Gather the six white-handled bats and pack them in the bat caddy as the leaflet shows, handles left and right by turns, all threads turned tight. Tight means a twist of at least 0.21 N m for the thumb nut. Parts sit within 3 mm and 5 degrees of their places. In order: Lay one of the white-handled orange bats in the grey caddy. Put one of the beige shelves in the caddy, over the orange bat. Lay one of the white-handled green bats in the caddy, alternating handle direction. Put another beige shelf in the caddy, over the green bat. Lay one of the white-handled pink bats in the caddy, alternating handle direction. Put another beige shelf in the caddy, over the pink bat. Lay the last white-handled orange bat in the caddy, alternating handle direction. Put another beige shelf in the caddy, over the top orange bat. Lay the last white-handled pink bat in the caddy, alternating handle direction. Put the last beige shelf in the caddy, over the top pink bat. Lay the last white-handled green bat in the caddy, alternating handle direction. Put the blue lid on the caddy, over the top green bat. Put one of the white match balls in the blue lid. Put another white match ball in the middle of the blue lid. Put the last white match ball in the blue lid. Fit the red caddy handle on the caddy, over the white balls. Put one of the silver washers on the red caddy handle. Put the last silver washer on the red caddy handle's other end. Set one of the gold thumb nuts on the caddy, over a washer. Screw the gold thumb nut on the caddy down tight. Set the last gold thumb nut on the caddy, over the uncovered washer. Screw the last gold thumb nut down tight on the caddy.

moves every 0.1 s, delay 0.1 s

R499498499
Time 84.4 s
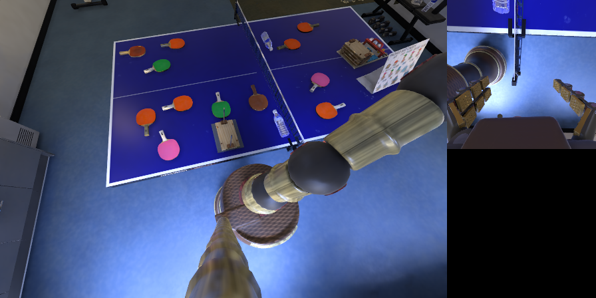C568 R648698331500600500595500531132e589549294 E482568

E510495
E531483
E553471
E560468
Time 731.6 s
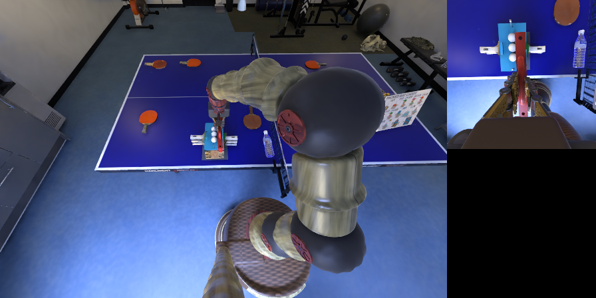C560 R495662375500599516600500505013e534539281 E497560

B514505500
B522509500
B529512500
B533513501
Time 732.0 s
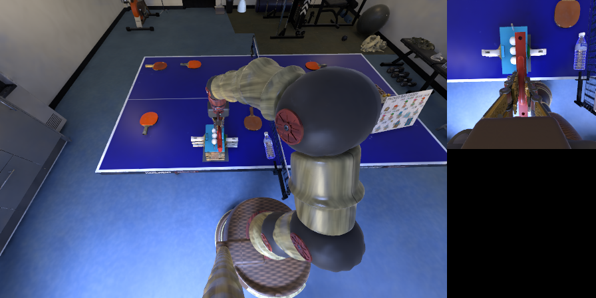C560 R493662377499599516600500505013e531540285 E497560

B534514501
B532513500
B527511500
B519508500
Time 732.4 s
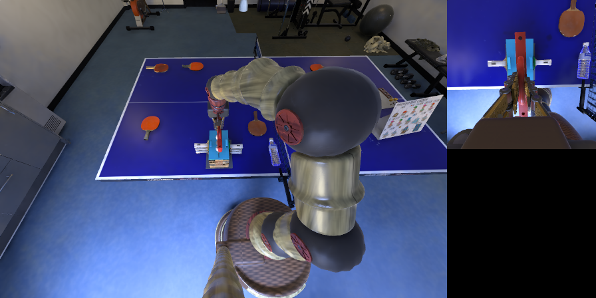C561 R494662375500599516600500505013e533539281 E497560

B510504500
hold
hold
hold
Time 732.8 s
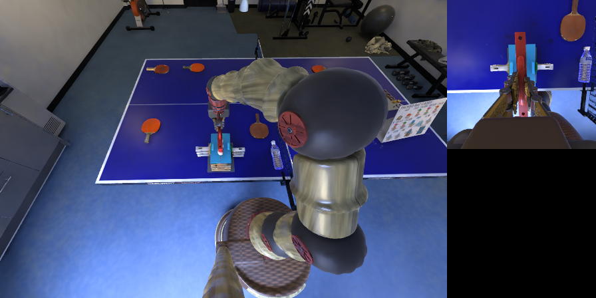C561 R494662374499599516600500505013e534539280 E497560

hold
R500504503
R501509503
R501516504499501499500
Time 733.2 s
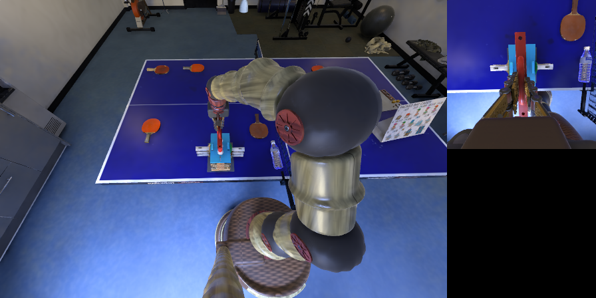C560 R494662376499599516600500505013e532539283 E497560

R501523506498501499500
R500531508498501499500
R501534508498501499500
R501528505
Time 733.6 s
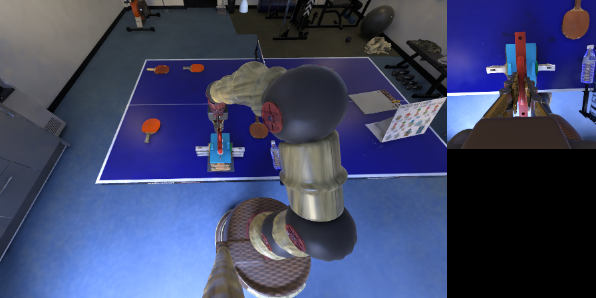C560 R494673379501599513600498503013e529544291 E497560

R501520501
R502512498
R502508497
R501504499
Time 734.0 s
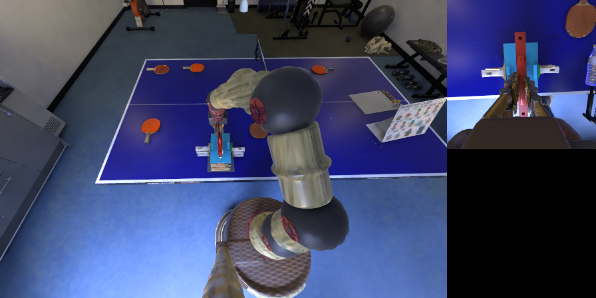C561 R494684380502599512600498503013e527548296 E497560

hold
R501498500
hold
hold
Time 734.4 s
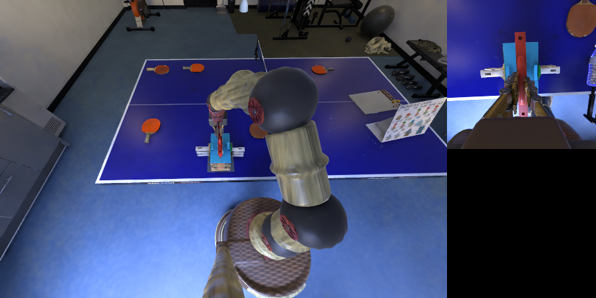C560 R494685380502599512600498503013e526549297 E497560

hold
R501499498
R501500497501501501500
R501500497
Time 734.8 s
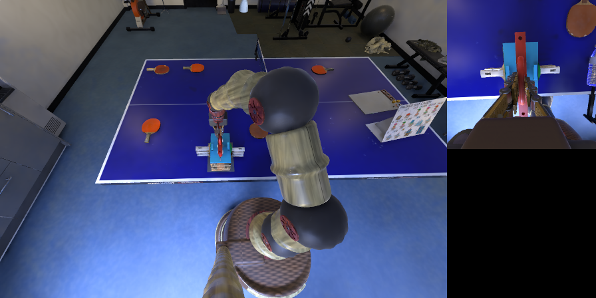C560 R494685380502599512600498503013e526549297 E497560

R502499497501500501500
hold
hold
hold
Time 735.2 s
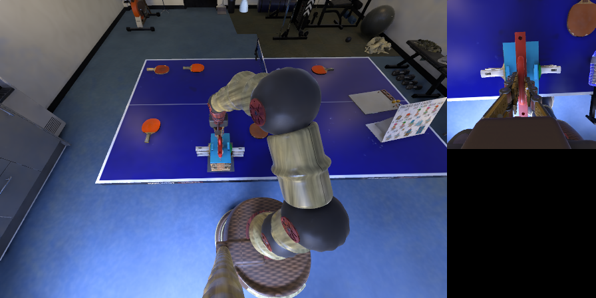C560 R494686379501599513600499502013e526548297 E497560

hold
hold
R501499499499500499500
R501499500
R500499500499500500500
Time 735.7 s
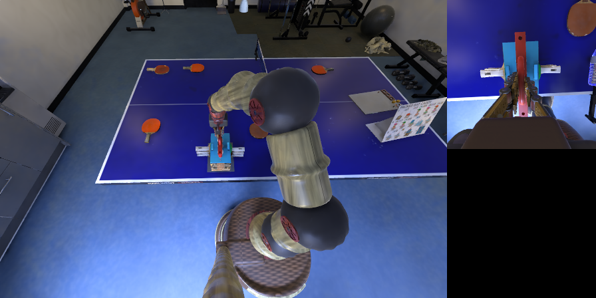C560 R494686380502599512600498502013e526549297 E497560

R501498499499500500500
R501498499
hold
hold
hold
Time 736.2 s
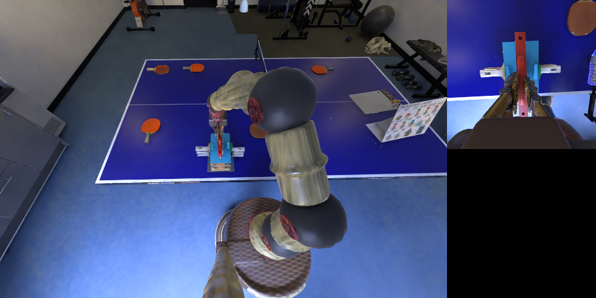C560 R494686380502599511600498502013e526549298 E497560

R502499499
R502501498
R502503498
R501503499
R501503499
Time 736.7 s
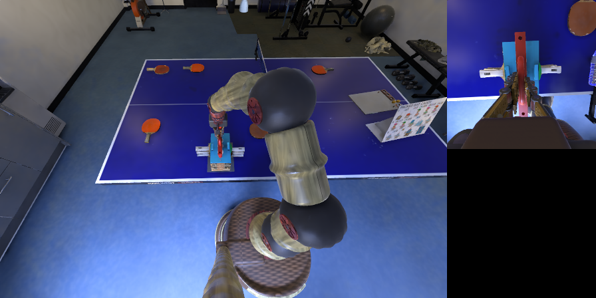C560 R494688380502599511600498503013e526549298 E497560

R501503499
R501503498
R501503498
R501503499
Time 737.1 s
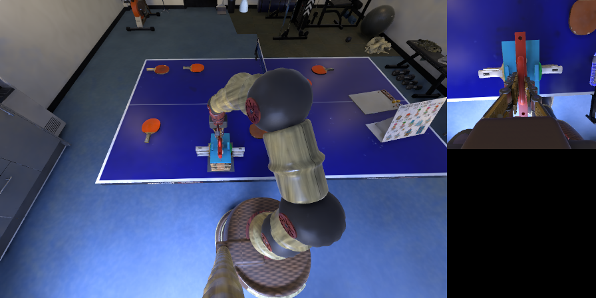C560 R494690379502599511600498502013e525550299 E497560

R501504499
R501506499
R501498500499500500500
hold
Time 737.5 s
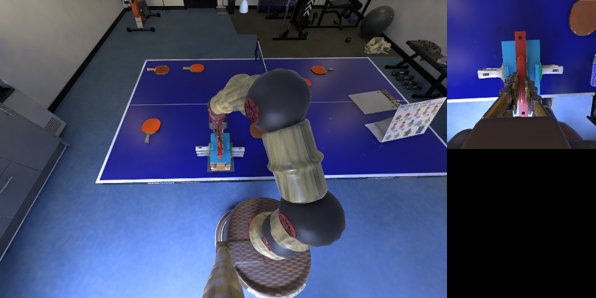C560 R493691380502599512600498502013e524551301 E497560

hold
hold
hold
hold
hold
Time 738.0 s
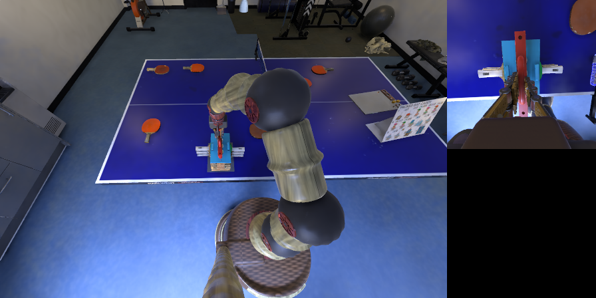C560 R494690380502599511600498503013e525551300 E497560

R502496499
R502495499
R501495499500500500500
R501495499
R501495498
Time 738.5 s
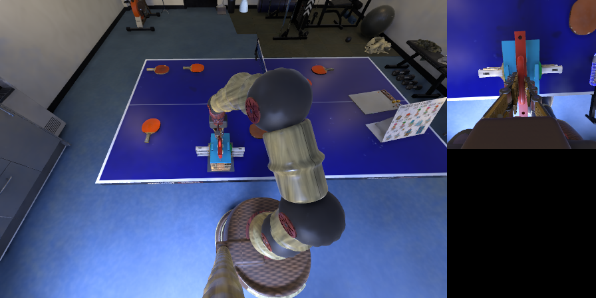C560 R494690380502599510600498503013e525551300 E497560

hold
hold
hold
hold
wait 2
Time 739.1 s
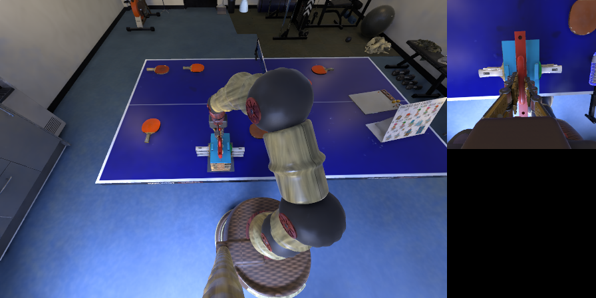C560 R494689379502599511600498503013e525550299 E497560

R501499499
R501501499
R502503499
R502504499
R501503499
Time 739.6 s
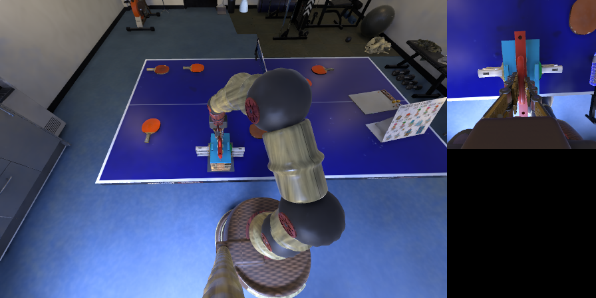C560 R494690379502599511600498503013e525551300 E497560

R501503498
R501503499
hold
R501498500499500500500
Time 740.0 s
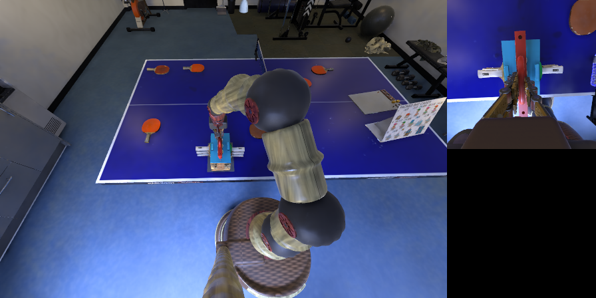C560 R493691380502599512600498503013e525551301 E497560

hold
hold
hold
hold
hold
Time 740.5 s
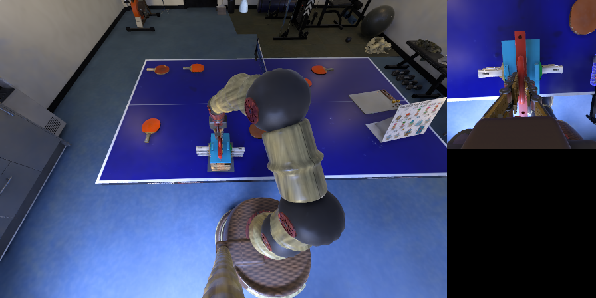C560 R494691379502599511600498503013e525551300 E497560

hold
R502497499499500500500
R502496499
R501495499
R501495499
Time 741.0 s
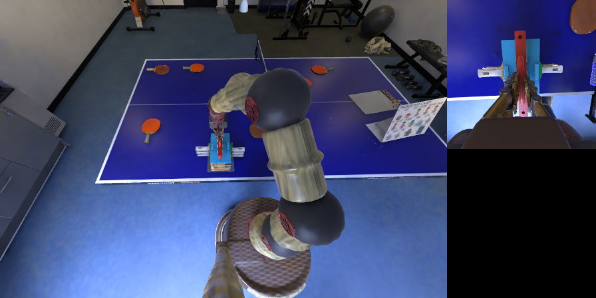C560 R494690379502600510600498503013e525551300 E497560

R501494499
R502495499
hold
hold
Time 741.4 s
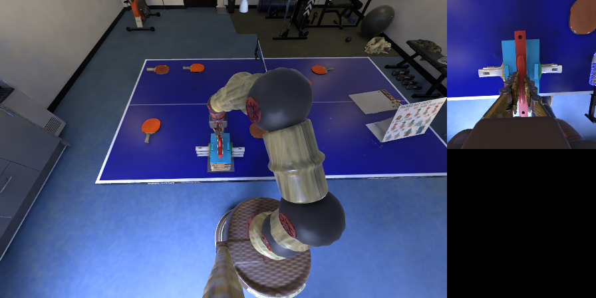C560 R494689379502599510600498503013e525550300 E497560

R501498499
hold
R501499498
R501500498
R501502499
R501502499499501500500
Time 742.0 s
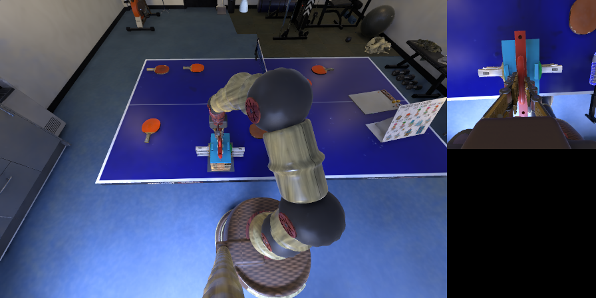C560 R494690379502599510600498503013e525550300 E497560

R502503499
R502502499500500500500
R502503498
R501503499
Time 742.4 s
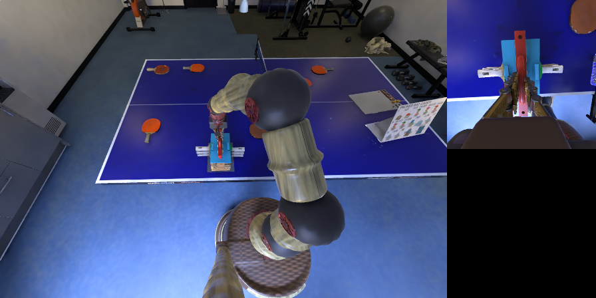C560 R494691380502599511600498502013e525551301 E497560

hold
R501498500500500500500
R501498500499500500500
hold
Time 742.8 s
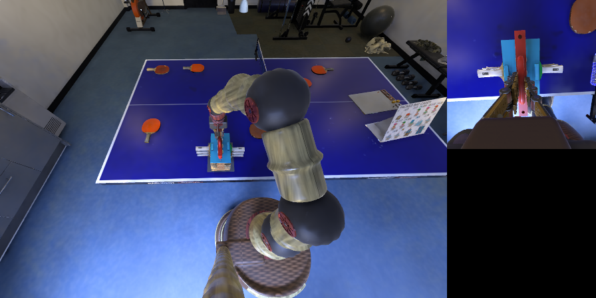C560 R494691379502599510600498502013e525551301 E497560

hold
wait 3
R502498499
R502496499499500500500
R501495499
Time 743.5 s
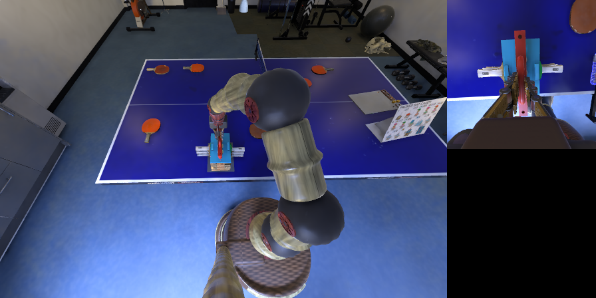C560 R494691379502600510600498503013e525551301 E497560

R501494499
R501494499500500500500
hold
hold
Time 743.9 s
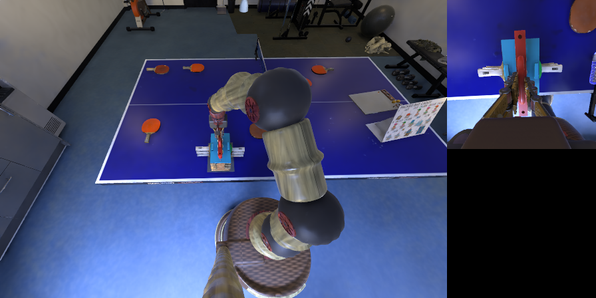C560 R494690379502600508600498502013e525551300 E497560

hold
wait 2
R501499498
R501501498
R501502499
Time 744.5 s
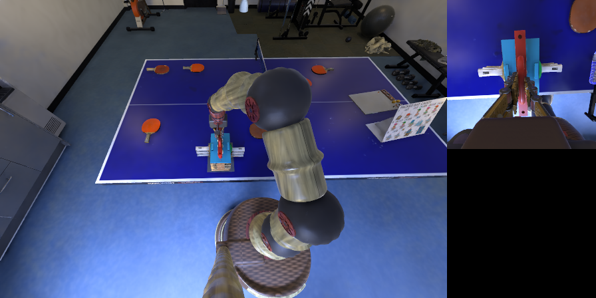C560 R494690379502600508600498502013e525551300 E497560

R501503499
R502502499
R502502499
R501501499
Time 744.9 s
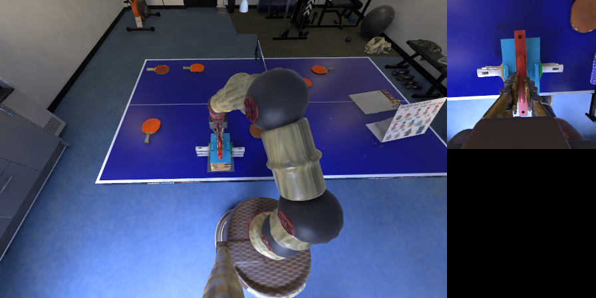C560 R494692379502600509600498503013e525552301 E497560

hold
hold
hold
R502499499
R502500498500500501500
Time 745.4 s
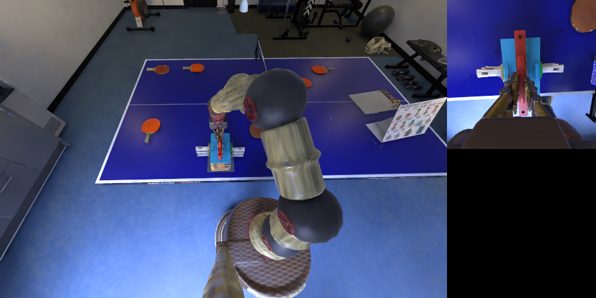C560 R494692379502600508600498502013e524552302 E497560

R502502498
R503503498501500501500
R502504498
R502503499
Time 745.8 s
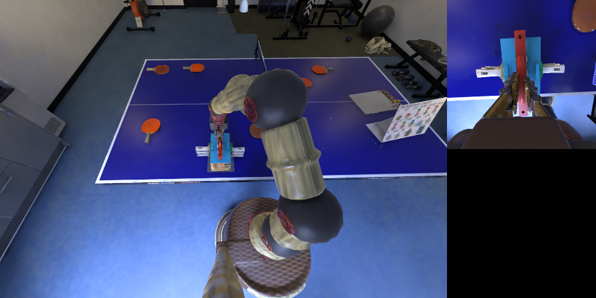C560 R494694379501600509600499503013e525552302 E497560

R501503499
R501503499
R501503499
R502503499
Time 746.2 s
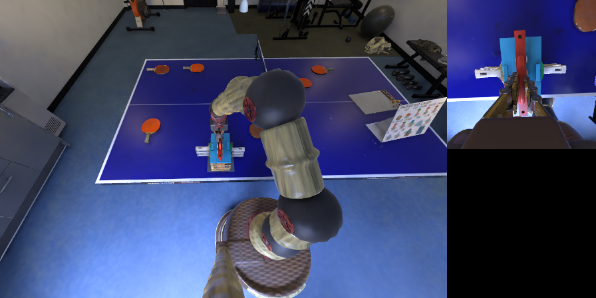C560 R494696379500600509600499503013e524553303 E497560

R502503499
R502504499
R501504499
R501504499
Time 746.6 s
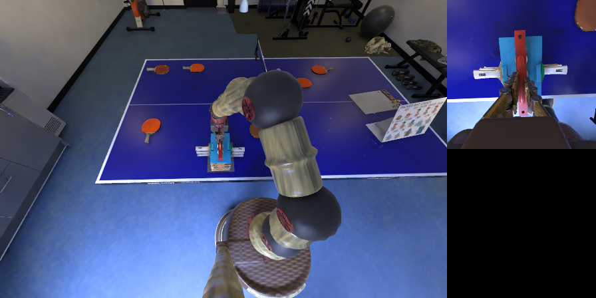C560 R494698379500600509600500503013e524554304 E497560

R501503499
R501503498500501500500
R501503498
R502503499
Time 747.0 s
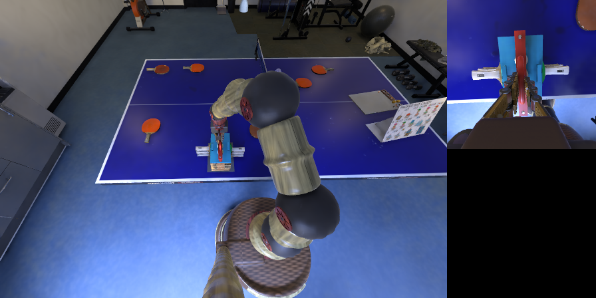C560 R494701379500600509600499502013e523555305 E497560

R502503499
R501503499
hold
hold
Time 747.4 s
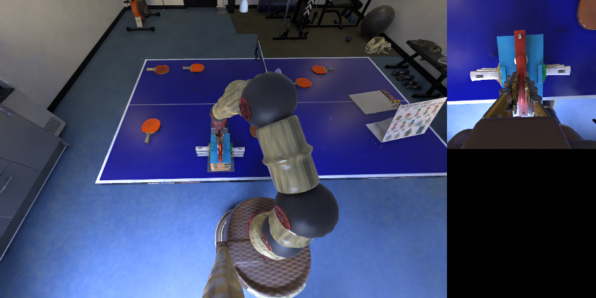C560 R494703379500600509600500502013e523556306 E497560

R501498499
hold
hold
hold
R501499499500500500515
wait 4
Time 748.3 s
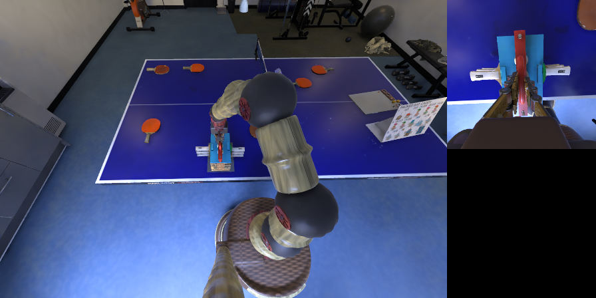C560 R494703379500600509600499502013e523557306 E497560

R501498499
hold
hold
hold
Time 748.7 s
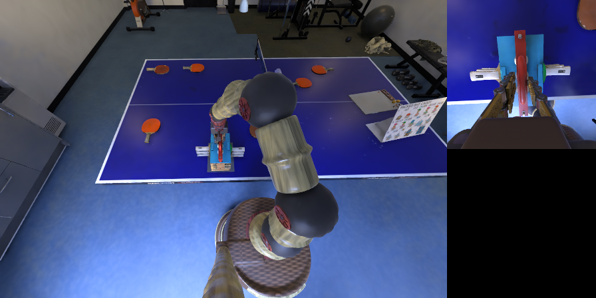C560 R494703379501600509600499502028e523556306 E497560

R501493498
R501487497
R501478497
R502472497
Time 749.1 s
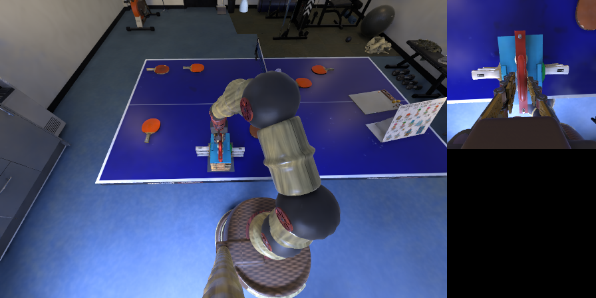C560 R494700378501600509600499502028e524555305 E497560

R503466498
R506464499499501500507
R515470500499503500500
R526481500499505500500
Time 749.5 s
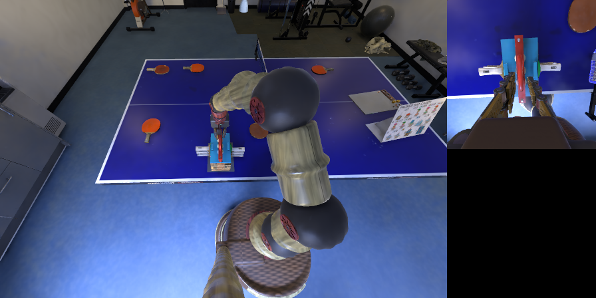C560 R496686378500600509600499501028e527549298 E497560

R539490499499507500500
R548495500499508500500
R553498499499509500500
R555497500500510500500
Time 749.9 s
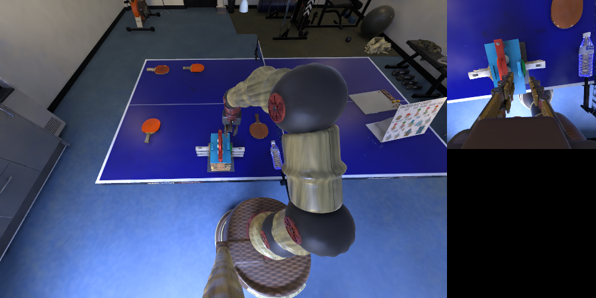C560 R513682379501600508600500491035e534546295 E497560

R555497499500510499500
R555498499499509499500
R555498500499509499500
R555498500499510499500
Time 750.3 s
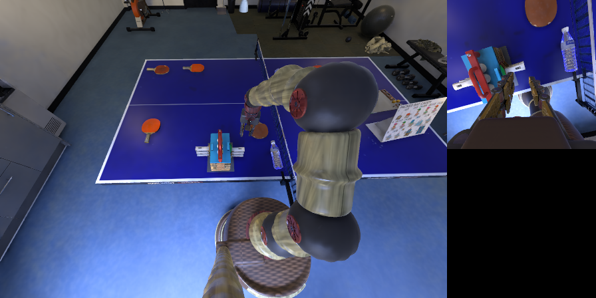C560 R536682379501600507597500477035e542545294 E497560

R555497500499510499500
R555497500500510500500
R555497500500510500500
R556497500499510499500
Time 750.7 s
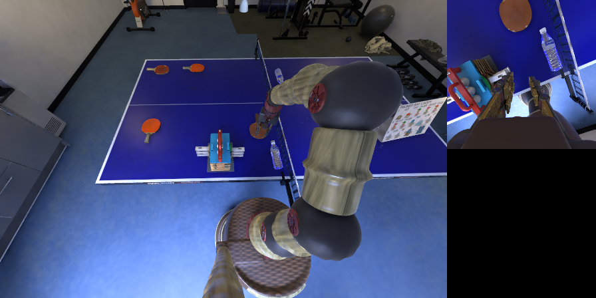C560 R559681379501600505593501462035e550545294 E497560

R555497500499509499500
R554498500499509499500
R554498500499510499500
R555498499499510499500
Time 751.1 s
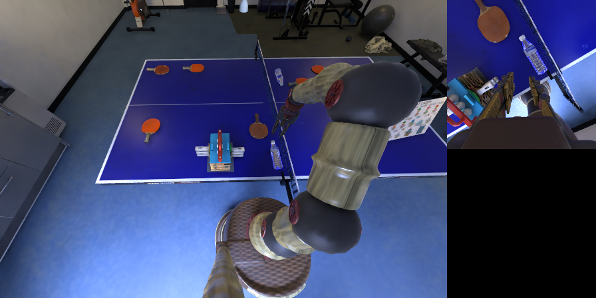C560 R583681380501600504586501450035e559546296 E497560

R555497500500510499500
R554497500500510499500
R554498500500510499500
R554498500499509500500
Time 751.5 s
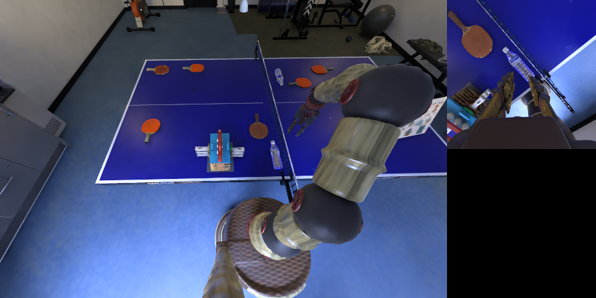C560 R606680380501600503578501437035e568549299 E497560

R553497500499509500500
R553497500500510499500
R553498500500510499500
R553497500500510499500
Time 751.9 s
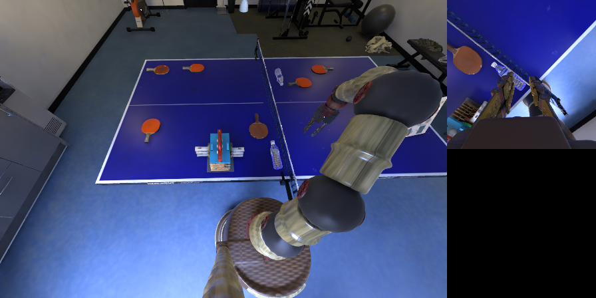C560 R629680380501600501568501427035e579554303 E497560

R553497500500509499500
R552497500500509500500
R552497499499510500500
R552497499499510499500
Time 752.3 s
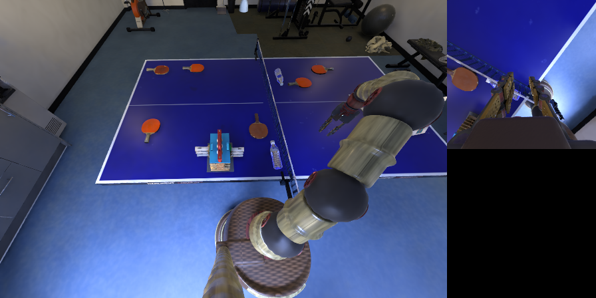C560 R652680380499600501557501418035e592561306 E497560

R546497499500508499500
R538497499500507500500
R527497499500505499500
R517498499500503499500
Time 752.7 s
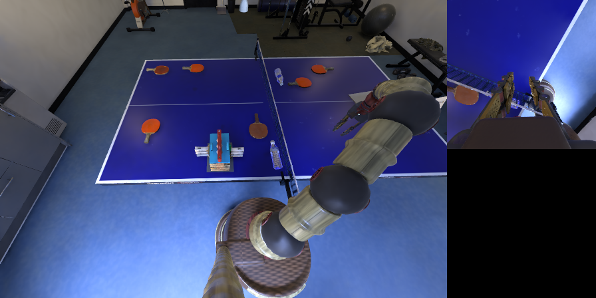C560 R671679381499600500547500412035e603570309 E497560

R506497499
hold
hold
R499499499
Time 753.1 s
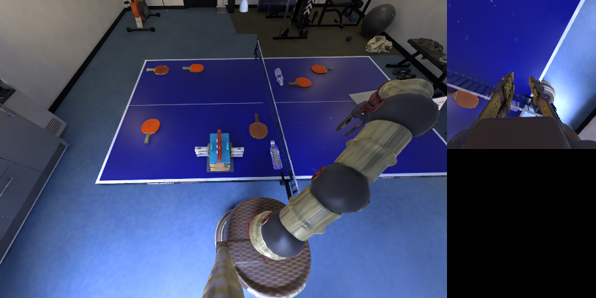C560 R674679381499600499545500411035e605572310 E497560

B499500500
B491497498
B477493496
B465489493
